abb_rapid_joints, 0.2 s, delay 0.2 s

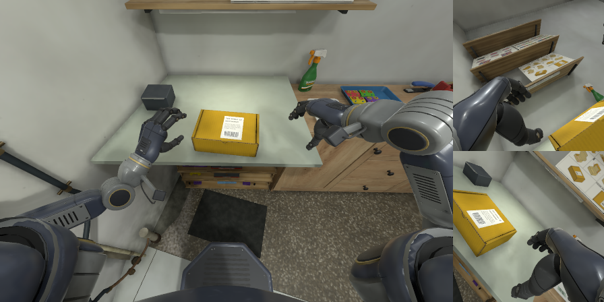R joints 67 68 -52 130 66 -88 27, 426 -204 181, 25 8 -96, 91 32 26, 84, tips 15 -3 125, 21 97 126, 4 96 125, -13 97 121, -28 96 106. L joints 88 75 -126 126 85 40 -31, 451 147 163, 83 -45 -34, -29 19 -94, 62, tips 15 -8 124, 21 -85 126, 4 -86 125, -13 -86 122, -27 -85 110. Torso joints 503. Base. Camera 105 1 506, 60 1 -80, 2 -100 0
T_ROB_R: MoveAbsJ [66.8,67.7,-51.9,129.8,66.1,-87.9,26.8], vmax, fine, tool0;
T_ROB_R: g_MoveTo 84.1;
T_ROB_R: Set_thumb [14.8,-2.8,124.6];
T_ROB_R: Set_index [21.1,96.6,125.9];
T_ROB_R: Set_middle [4.3,96.1,125.5];
T_ROB_R: Set_ring [-12.5,97.1,121.5];
T_ROB_R: Set_little [-27.7,96.2,106.5];
T_ROB_L: MoveAbsJ [87.8,75.0,-125.6,126.1,85.0,39.5,-31.0], vmax, fine, tool0;
T_ROB_L: g_MoveTo 62.4;
T_ROB_L: Set_thumb [15.0,-8.0,124.1];
T_ROB_L: Set_index [21.3,-85.2,125.7];
T_ROB_L: Set_middle [3.6,-85.6,124.8];
T_ROB_L: Set_ring [-12.5,-86.0,121.8];
T_ROB_L: Set_little [-27.1,-85.3,110.3];
Set_torso [503.2];
Set_base [0.0,0.0,0.0];

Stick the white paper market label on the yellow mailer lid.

T_ROB_R: MoveAbsJ [66.5,67.9,-51.9,129.6,66.1,-88.2,27.0], vmax, fine, tool0;
T_ROB_R: g_MoveTo 83.6;
T_ROB_R: Set_thumb [14.8,-2.8,124.7];
T_ROB_R: Set_middle [4.3,95.7,125.2];
T_ROB_R: Set_ring [-12.5,97.3,121.4];
T_ROB_R: Set_little [-28.1,97.9,106.2];
T_ROB_L: MoveAbsJ [87.8,75.0,-125.7,126.0,85.0,39.6,-31.0], vmax, fine, tool0;
T_ROB_L: g_MoveTo 62.5;
T_ROB_L: Set_thumb [15.1,-7.9,124.9];
T_ROB_L: Set_index [21.2,-85.0,125.6];
T_ROB_L: Set_middle [3.7,-84.9,125.2];
T_ROB_L: Set_ring [-12.5,-86.5,121.8];
T_ROB_L: Set_little [-28.1,-88.9,108.9];
Set_base [-0.1,0.1,0.0];
